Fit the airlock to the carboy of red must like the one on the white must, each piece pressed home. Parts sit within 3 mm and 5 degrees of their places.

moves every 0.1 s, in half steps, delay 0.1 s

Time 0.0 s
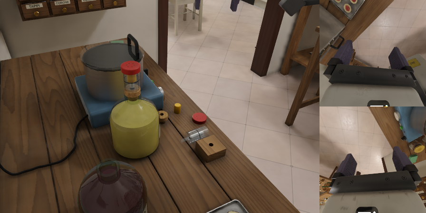C538 R541560444495600496400495502094e601519503 L570554339498600504546497589094e632532289

hold
B500500504
B500500516
B500500532
B500500547
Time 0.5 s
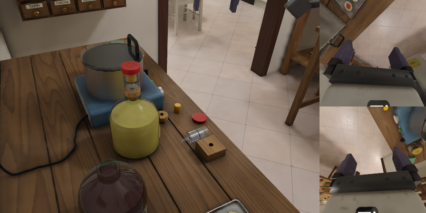C538 R539560439496600496400495498094e599519501 L572554336498600504543497590094e634532288

B500500558
B500500565
B500500569
B500500569
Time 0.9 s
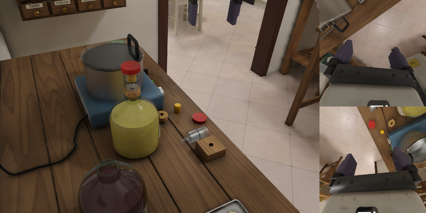C538 R533560411496600495402496480094e582519485 L585554315497600504526497597094e653532280

B500500565
B500500557
B500500546
B500500532
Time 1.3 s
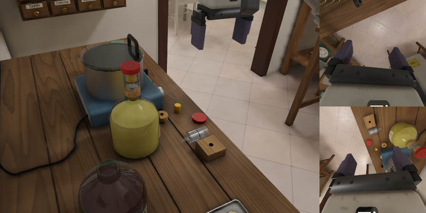C538 R533560382498600494408496462094e566519462 L602554297497600503507497600094e676532275

B500500516
hold
hold
hold
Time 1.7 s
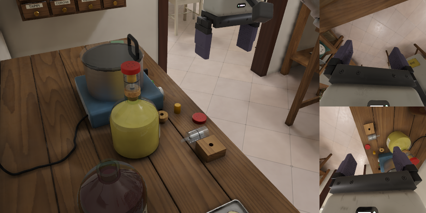C538 R534560375498600494409495458094e562519454 L606554294497600503502497600094e684532275

hold
R499502502
R486510517
R475520534500502500463
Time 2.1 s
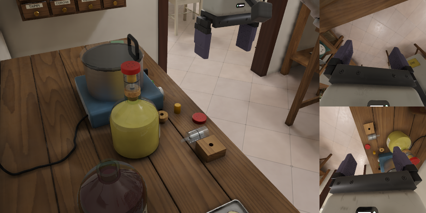C538 R533560376498600494409495458094e562519455 L606554294497600503503497600094e683532275

R466530547498512499500
R462538552497524497500
R469534544494530498500
R478528533491534498500
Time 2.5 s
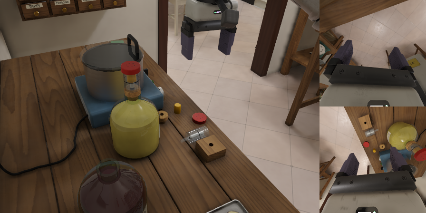C538 R526567386498600492405496470077e561527462 L606554294497600503503497600094e683532275

R480526527491536498500
R482526524494536498500
R482526524493536499500
R482528524492536501500
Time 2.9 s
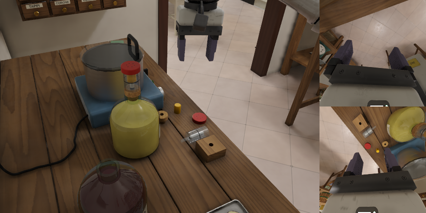C538 R521573392497599487400496497057e561535469 L606554294497600503503497600094e683532275

R484530523493536499500e497556526
R485530521493536499500e496560523
R485530521492536501500
R484530523493534502500
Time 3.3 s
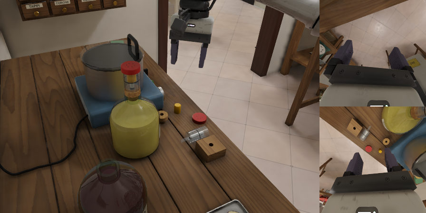C538 R518579397493598482403497525057e561547475 L606554294497600503503497600094e683532275

R485532518493534502500e488624505
R484534516492536504500e488642490
R486538517492538504500e496626483
R485536518495536503500
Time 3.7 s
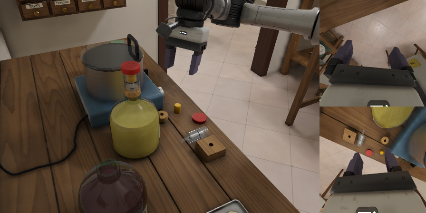C538 R514587401485596478413498550057e559572476 L606554294497600503502497600094e683532275

R485536518495536503500e510552500
R484536516493536505500e515538510
R486536514495536506500e515540507
R487538513495536506500
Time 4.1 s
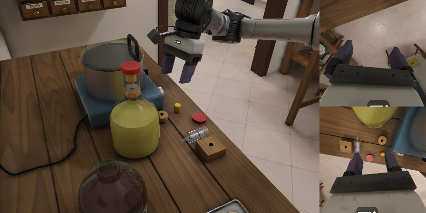C538 R511594405476595479431499572057e561587476 L606554294497600503503497600094e683532275

R485538511495536506500
R485538511495536506500
R487536510496536507500
R488538508496534507500
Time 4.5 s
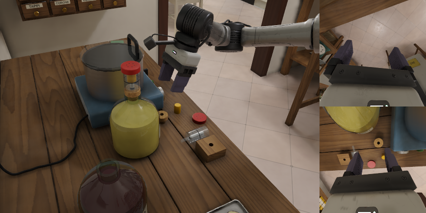C538 R508603407467593483454499589057e564596476 L606554294497600503503497600094e683532275

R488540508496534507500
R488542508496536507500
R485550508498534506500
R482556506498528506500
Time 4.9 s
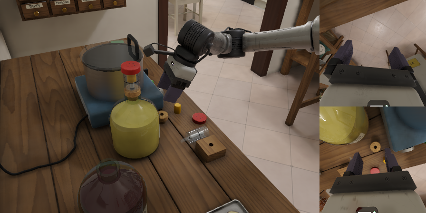C538 R505612409458590491479500598057e566602476 L606554294497600503503497600094e683532275

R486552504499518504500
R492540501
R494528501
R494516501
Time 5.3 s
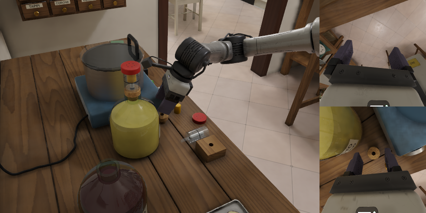C538 R502622410455589495490500599057e568607475 L606554294497600503503497600094e683532275

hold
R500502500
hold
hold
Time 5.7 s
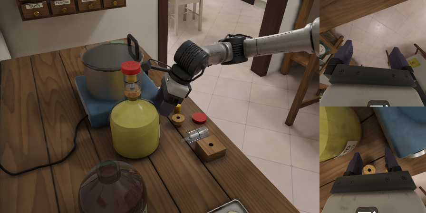C538 R502624410455589495490500599057e569608475 L606554294497600503503497600094e683532275

hold
R515488494500502500505
R530478491500504503500
R535480490501514508500
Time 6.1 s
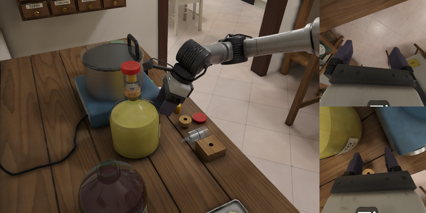C538 R504622409455589496491500600057e569608475 L606554294497600503503497600094e683532275

R533490491500524513500e501494506
R530496491500528516500e495478509
R529500493501524514500e491468511
R526506490501514508500e491466511
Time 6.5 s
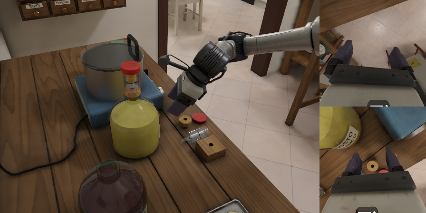C538 R511620407446584504508500600062e569606476 L606554294497600503503497600094e683532275

R523512491e493466512
R515512494e495472509
R504510498e496480507
R500506500e497488503
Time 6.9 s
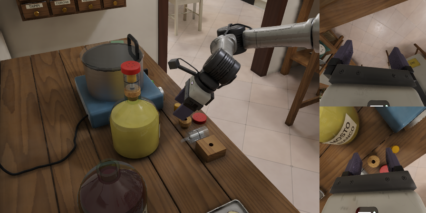C538 R515622406444583507512500599062e567599479 L606554294497600503503497600094e683532275

hold
hold
R507494498500496500500
R513490497500492500500
R515494497500482500500
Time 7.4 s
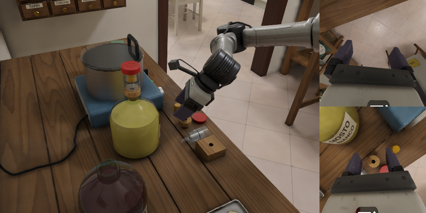C538 R516622406444583506511500599062e567597479 L606554294497600503503497600094e683532275

R512498495498472499500
R511502496500470497500
R508502496500474500490
R508504496500482500500
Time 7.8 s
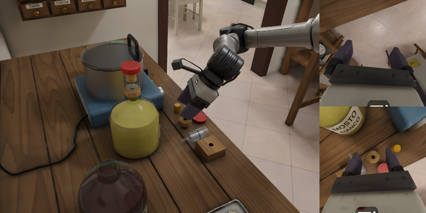C538 R519621405445583496493500600062e570600482 L606554294497600503503497600094e683532275

R508506496500490500500
R506508499
R503508500
hold
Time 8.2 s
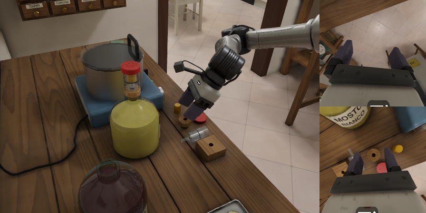C538 R520623404445583491484500599052e573602484 L606554294497600503503497600094e683532275

hold
hold
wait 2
R496512499
R493522496
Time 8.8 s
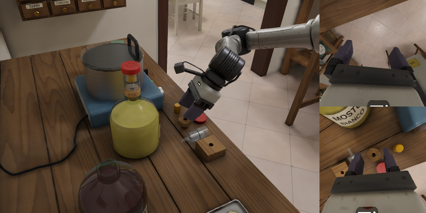C538 R520623404445583491484500599052e573602484 L606554294497600503503497600094e683532275

R491526498
R493526499
R496522499
R496514499
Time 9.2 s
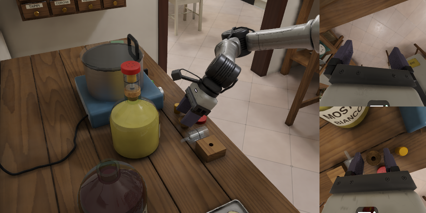C538 R519629404445583491484500599052e573604483 L606554294497600503503497600094e683532275

hold
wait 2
R500500500500500500474
hold
hold
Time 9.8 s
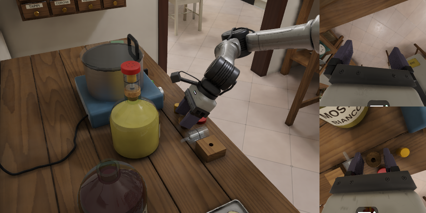C538 R518630404445583491484500599052e573604483 L606554294497600503503497600094e683532275

hold
hold
hold
hold
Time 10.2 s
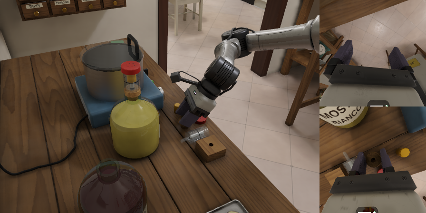C538 R518630404445583491484500599038e573604483 L606554294497600503503497600094e683532275

hold
R501478498
R500450497
R496422489500498500500e472458493
R495406478500494500500e462440487
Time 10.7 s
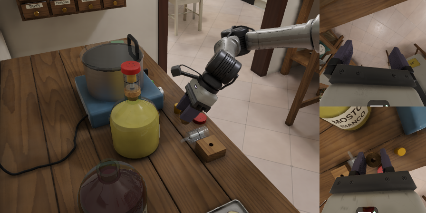C538 R518623403445583491484500599038e572602483 L606554294497600503503497600094e683532275

R492400465500492500500e454422480
R492404457500490500500e453398479
R489412447500488500500
R486418444500488500500
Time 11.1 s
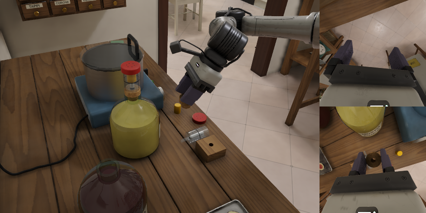C538 R517602395445583487477500597038e562585479 L606554294497600503503497600094e683532275

R481422438498488499500e484310460
R480428427498486499500e490338437
R479438415500486500500e491372423
R473442410500486500500e492402416
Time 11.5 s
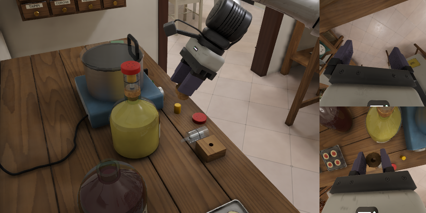C538 R513585380447583482468500595038e558546469 L606554294497600503503497600094e683532275

R467452408498486499500
R464460405497486500500
R457472405499486502500
R451482405499486502500
